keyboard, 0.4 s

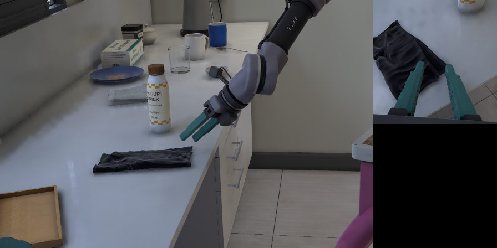R -22 530 1433, -67 68 30, 65 34 68, 35. Camera 1394, -2 33 94, 100 6 0

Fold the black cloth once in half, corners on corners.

> a22 r34 s15 i6 q7 l1 z19
